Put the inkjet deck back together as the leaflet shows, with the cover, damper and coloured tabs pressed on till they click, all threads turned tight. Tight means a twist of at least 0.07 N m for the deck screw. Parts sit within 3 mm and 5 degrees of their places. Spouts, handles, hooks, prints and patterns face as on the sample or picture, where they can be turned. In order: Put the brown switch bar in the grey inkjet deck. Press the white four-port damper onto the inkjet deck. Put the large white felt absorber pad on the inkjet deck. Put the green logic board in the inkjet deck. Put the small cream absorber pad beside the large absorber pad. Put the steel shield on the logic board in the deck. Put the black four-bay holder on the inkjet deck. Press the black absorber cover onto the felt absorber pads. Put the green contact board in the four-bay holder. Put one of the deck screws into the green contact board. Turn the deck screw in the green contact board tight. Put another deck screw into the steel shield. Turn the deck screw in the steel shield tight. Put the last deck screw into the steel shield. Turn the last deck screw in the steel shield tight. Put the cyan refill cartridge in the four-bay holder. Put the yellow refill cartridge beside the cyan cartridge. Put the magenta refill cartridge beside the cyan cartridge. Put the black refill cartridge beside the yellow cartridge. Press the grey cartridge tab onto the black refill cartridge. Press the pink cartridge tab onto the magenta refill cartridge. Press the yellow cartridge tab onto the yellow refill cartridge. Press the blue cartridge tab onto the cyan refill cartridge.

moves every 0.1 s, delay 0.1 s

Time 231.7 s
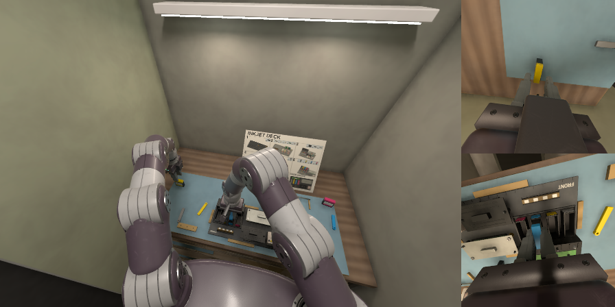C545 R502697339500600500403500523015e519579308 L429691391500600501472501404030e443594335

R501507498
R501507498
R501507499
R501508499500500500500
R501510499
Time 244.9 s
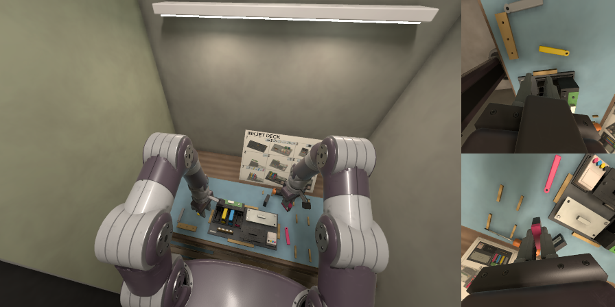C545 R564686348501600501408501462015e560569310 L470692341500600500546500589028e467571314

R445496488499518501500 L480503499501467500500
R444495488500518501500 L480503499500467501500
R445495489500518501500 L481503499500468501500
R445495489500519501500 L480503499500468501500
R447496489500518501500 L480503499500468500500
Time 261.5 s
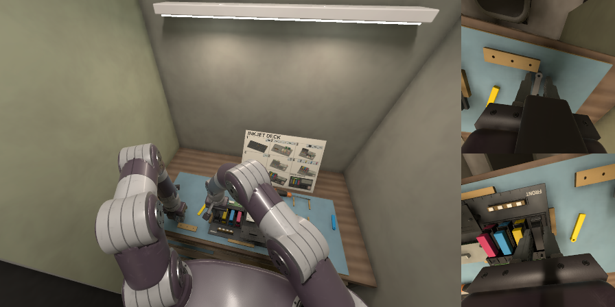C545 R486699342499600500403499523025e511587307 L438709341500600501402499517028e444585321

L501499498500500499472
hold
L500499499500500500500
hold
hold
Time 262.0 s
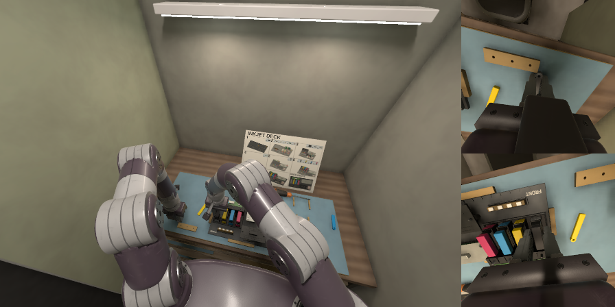C545 R486699342499600500403499523025e511587307 L438709341500600501402500517013e444585321

hold
R501493499 L501493499
R501486499 L501486499
R504478499 L503477499500504500500
R510474497500499500496 L505471500500509500500
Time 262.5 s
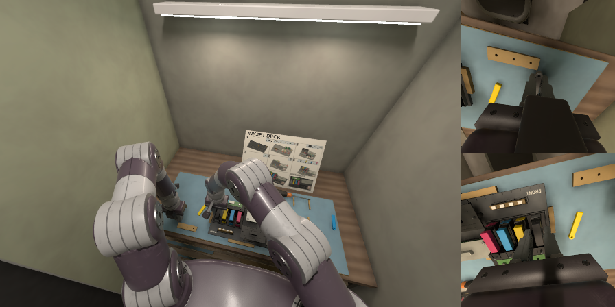C545 R486695342499600500403499523025e512585306 L438706341500600501402500518013e445583319

R522480494 L510476501500517500500
R535492492500498500500 L514485501500524500500
R546501490500498500500 L517492502500529500500
R553504489500497499500 L518494502500531500500
R556504488500497499500 L518495502500532500500
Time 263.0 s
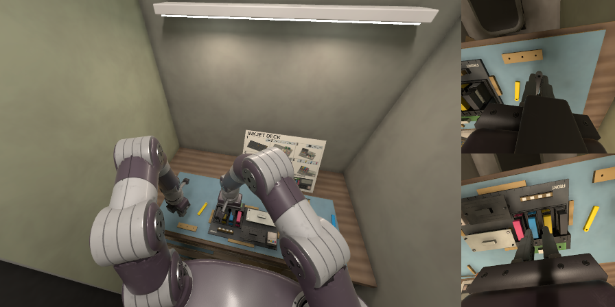C545 R503690339499600501402499520021e521575305 L445696342500600501417499556013e450575316

R556503488500497499500 L518495501500532499500
R556504487500497499500 L518495501500532499500
R556504487500497499500 L518495502500532500500
R556504488499497499500 L518495502500533500500
R556505488499497499500 L518495502500532499500
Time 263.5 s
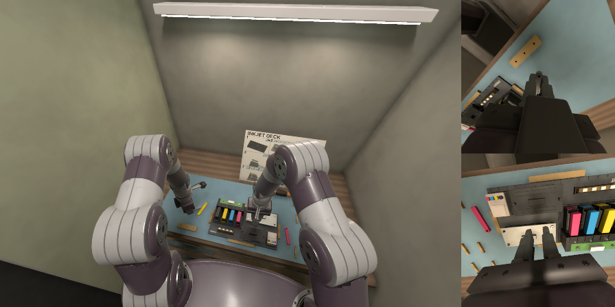C545 R533692334499600501401499514021e537570307 L454694344500600500464499593013e456573316

R556504488500497499500 L517495502500532499500
R555504488500497499500 L517495502501532500500
R551505489500497499500 L518495501501532500500
R544506490500498499500 L518495501500532499500
R529508494 L517496502500532499500
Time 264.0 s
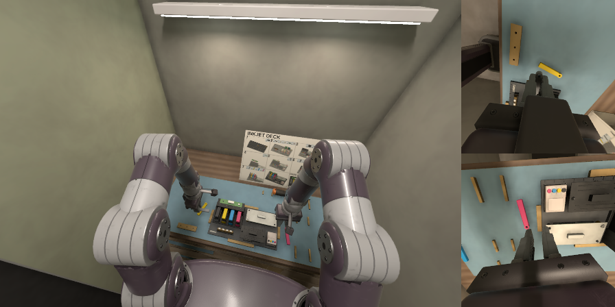C545 R561695328500600501400500509021e557570308 L463692345500600501524499597013e461572315

R514509497500499499500 L517496502500532500500
R505506499 L516496502500532500500
L516495502500532499500
L517495501500532499500
L517495501500532500500
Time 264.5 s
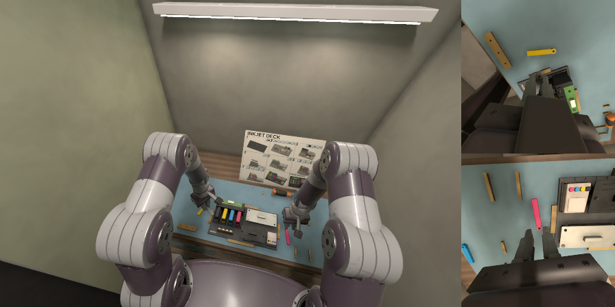C545 R567698327501600500400501508021e564573309 L473690346501600501575499566013e467571314

L517495502500532500500
R500500499 L517495502500532500500
L517495502500532499500
L517496502500532499500
L515496501500528500500
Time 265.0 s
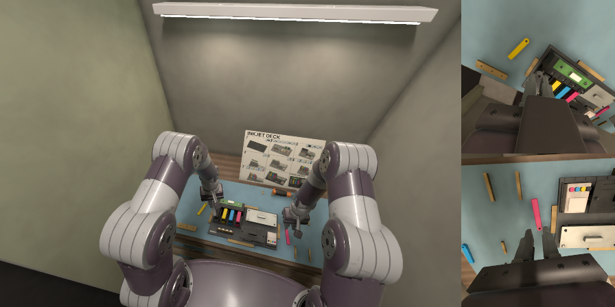C545 R567698327501600500400501508021e564573309 L482688348501600501599499511013e472570314

L513498501500524500500
L509502500500517499500
L505506499500510499500
L501505500
L500503500501501500500
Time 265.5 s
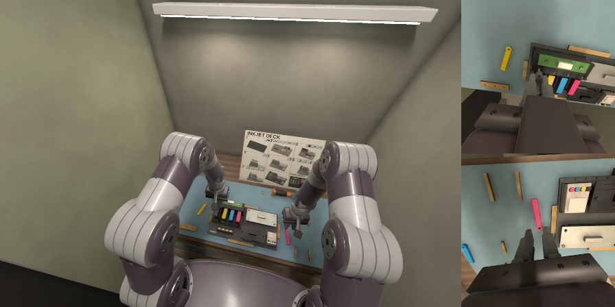C545 R567698327501600501400501508021e564573309 L487689348501600500597499477013e476571314

hold
hold
hold
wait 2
R499499500 L498499499
hold
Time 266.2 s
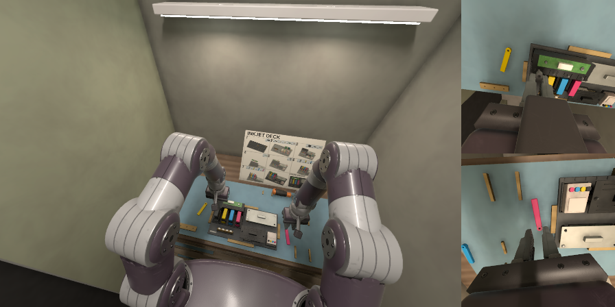C545 R567698327501600500400501508021e564573309 L487689349501600501597499477013e476572315

hold
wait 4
L500500499
L500502499
L500503499
L500504498
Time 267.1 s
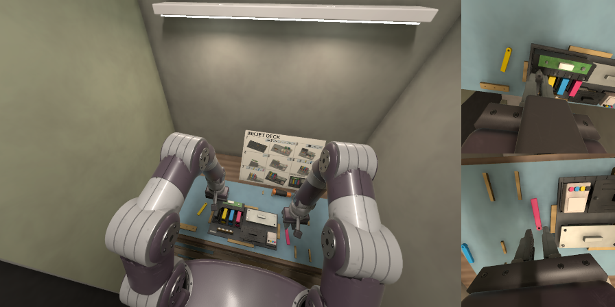C545 R567698327501600500400501508021e563573309 L487690349501600501597499477013e476572315

L501504498
L500504499
L500503500
L500504499
L500504498
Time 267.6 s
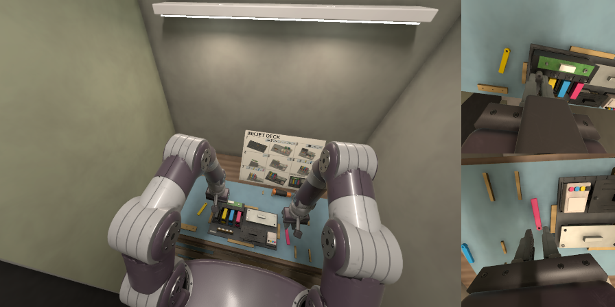C545 R567698327501600501400501508021e563573309 L487692349501600501597499477013e476574316

L499504499
L499502499
L500499499
hold
hold
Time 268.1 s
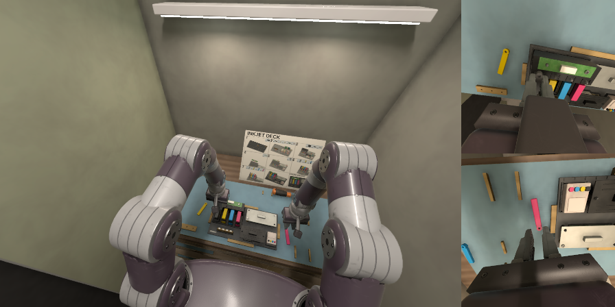C545 R567698327501600501400501508021e563573309 L487694349501600501597500477013e477575317

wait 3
L499500499
L499502499
L499505499
L500508499
L500510499
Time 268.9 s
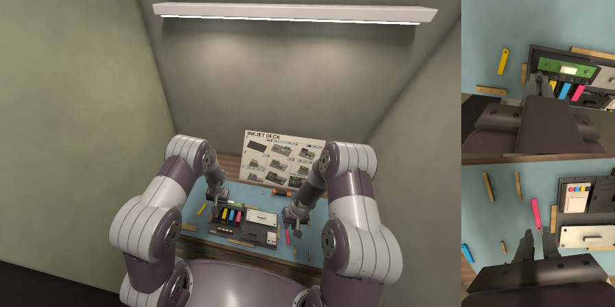C545 R567698327501600501400501508021e563573310 L487694349501600501597499477013e477575317

L500512499
L500514499
hold
hold
R500505502 L499507499
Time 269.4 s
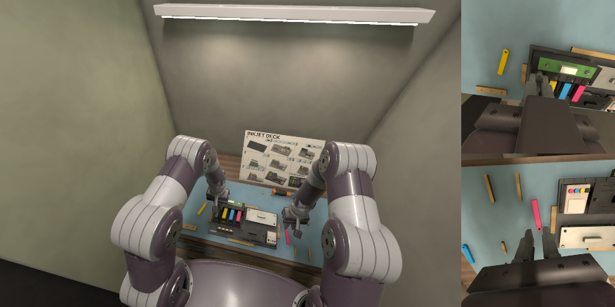C545 R567698328501600501400501508021e564574311 L487694350500600502597500477013e477576319

R499511502 L499502499499500500510
R499518501 L499501499
R499522500500501500500 L500500499
R499519499 L500498498
R499512498
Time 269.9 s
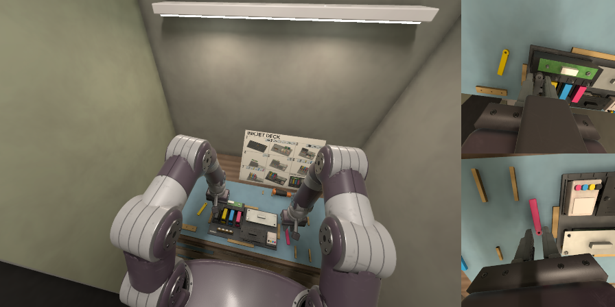C545 R567706327501600500400501508021e564580313 L487694348500600501597500477023e477575316

R499505498
hold
hold
R500499500500500500479
hold
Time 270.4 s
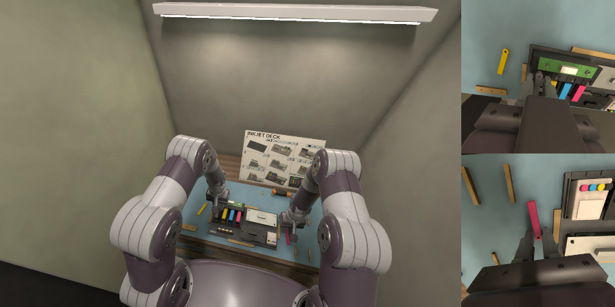C545 R566709327501600500400500508021e564583314 L487694348500600501597500477023e477575317

hold
hold
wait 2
R500494499 L499495499
R499487499 L498490500500500500505
R494477500 L493488502500502500500
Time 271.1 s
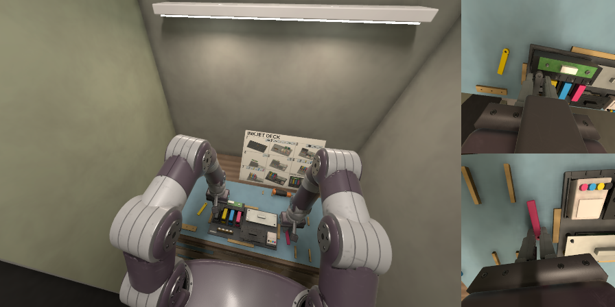C545 R566708327500600500400500508013e564582314 L487693348500600501597500477023e477575316

R487471503500501500500 L487488505500505500500
R474473508500502500500 L478492511500509500500
R462480512500503500500 L471498515500512500500
R454485514500503501500 L467503517500513501500
R451488516500503501500 L469507516500513501500
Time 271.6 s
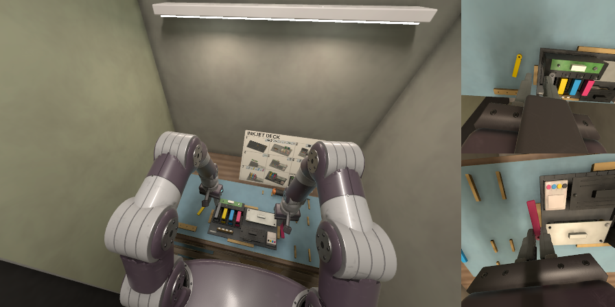C545 R556696331501600501401501511013e555572310 L478689353501600501594500465028e470573317

R450490516500504501500 L477515511500510501500
R450490515500504501500 L486521507500506501500
R450489514500504501500 L494518503
R451490514500504501500 L498512500501501500500
R455492513500503501500 L500506499
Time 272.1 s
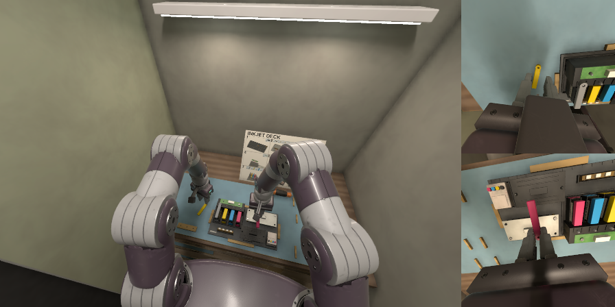C545 R530690339501600500402501518013e538571307 L468697359500600500587500451028e465580323

R462494512500503501500
R474499508
R486504504
R494505501
R499503500
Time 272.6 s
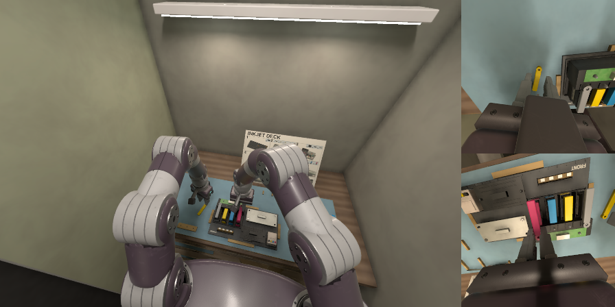C545 R512688344500600500403500522013e528574307 L468699359500600501587500451028e465581324

hold
hold
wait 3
L501499498
hold
R501499498 L501499499
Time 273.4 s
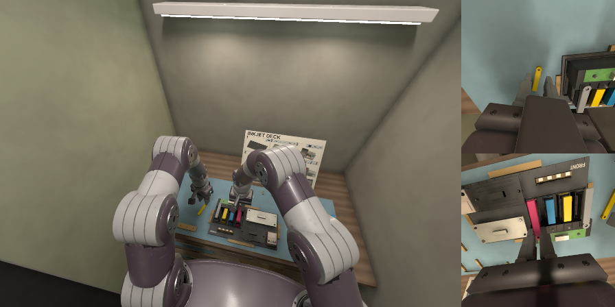C545 R512689345500600500403500522013e528575308 L468699359500600501587500451028e465581324

hold
hold
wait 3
R501500499500501500500
R501502499
R501504499
